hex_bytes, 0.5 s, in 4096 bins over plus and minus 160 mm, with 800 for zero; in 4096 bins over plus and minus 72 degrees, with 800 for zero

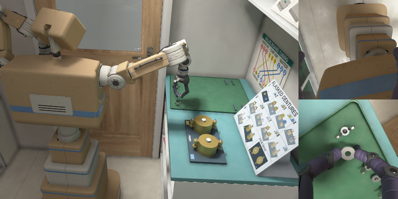R 216 824 1245, 0 100 1, -79 -1 61, 16, tips 0 -17 146, 0 16 146. L -526 723 1237, 0 100 0, 100 0 -7, 126, tips 0 75 146, 0 -74 147. Base. Camera 895, 2 57 82, 100 -4 0

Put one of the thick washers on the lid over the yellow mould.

B7C3EB6737FD7FC9ACFDC8008008008008008007FD7FD800800800800000800800800800800800800800800
